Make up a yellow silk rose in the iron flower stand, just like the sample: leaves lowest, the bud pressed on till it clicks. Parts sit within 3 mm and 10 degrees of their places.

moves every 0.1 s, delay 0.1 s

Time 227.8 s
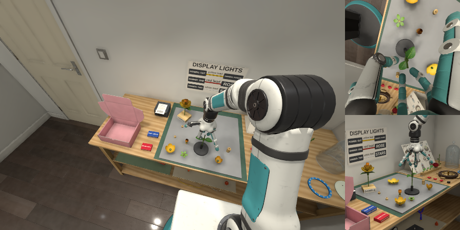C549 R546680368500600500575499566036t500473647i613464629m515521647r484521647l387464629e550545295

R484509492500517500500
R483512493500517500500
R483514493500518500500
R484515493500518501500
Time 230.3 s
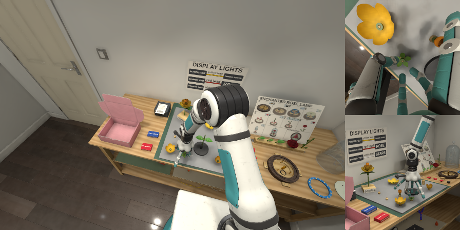C549 R521720360500600499597500475036t500473647i613464629m515521647r484521647l387464629e534568316

R501512499t500505500m497495500r504495500
R501509499t500505500m497495500
Rt500505500m496495500r504495500
Rt500505500m496495499r504495499
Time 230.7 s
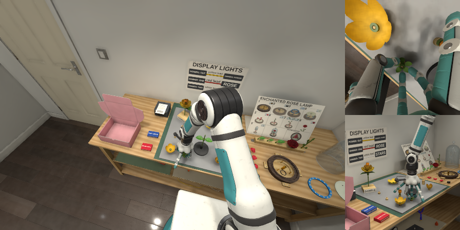C549 R521726360500600499597500475026t500478647i613464629m513517647r488517647l387464629e533571318

Rt500505500m496495499r504495499
Rt500505500m496495500r504495500
Rt500502500r504495500
Rt500500499m499499499r505494499
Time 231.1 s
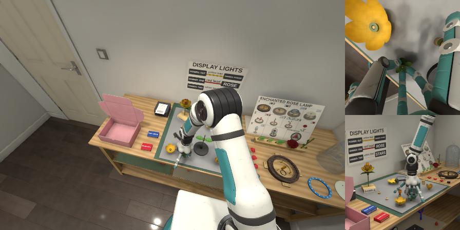C549 R521726360500600500597500475018t500482648i613464629m510513648r490513648l387464629e533571318

Rt500504498m496496497r504496497l501500501
R500501499t500508496i495501504m494494495r505494495l503500503
Rt500508497i494502505m494494496l505501505
Ri494502505l506502505
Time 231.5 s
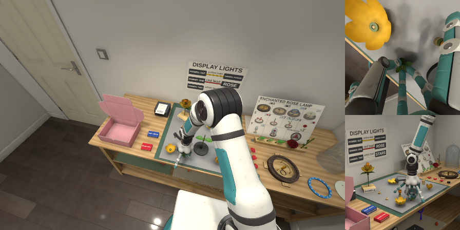C549 R521726360500600499597500475018t500483647i610464631m511513648r490513648l388464630e533571318

R500499499i494502505r505494496l506502505
R501492499i494502505l506502505
R501483499i494502504l506502505
R502472500i494502504
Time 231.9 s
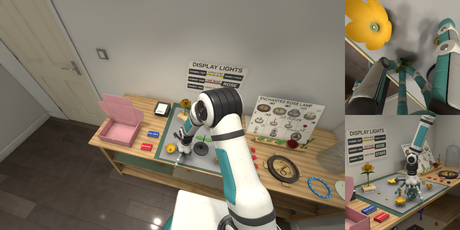C549 R521723360500600499597500475018t500483648i603467637m511513648r490513648l395466636e534568316

R504463501500499500500i495502503l501500501
R511456502i495501503
R518452504
R524453506
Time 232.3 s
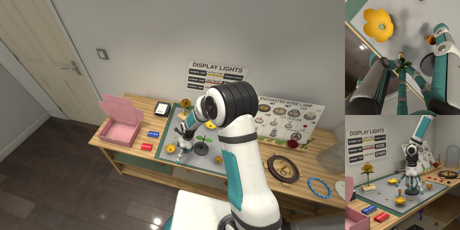C549 R524707362500600500597500476018t500483648i597468641m511513648r490513648l398467638e539556307

R528456507
R532459507
R535461507500501499500
R537465509
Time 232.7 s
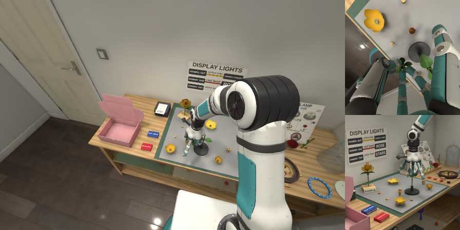C549 R537687365500600500597500476017t500483648i596468642m511513648r490513648l398467638e547547297

R538470510500501500500
R536480510500501500500
R531490509
R520500506
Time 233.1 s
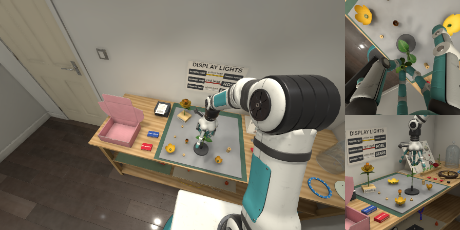C549 R553677370500600500597500474017t500483648i595468642m511513648r490513648l398467638e553545295

R509505502
R503505499
hold
hold
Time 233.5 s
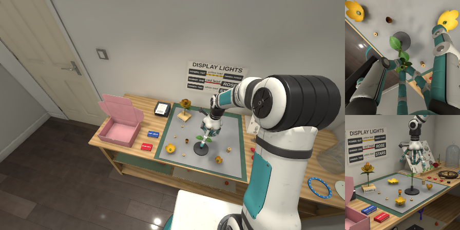C549 R556678371500600500597500474017t500483648i595468642m511513648r490513648l398467638e554546296

R501499499
hold
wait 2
R495502501
R490505503
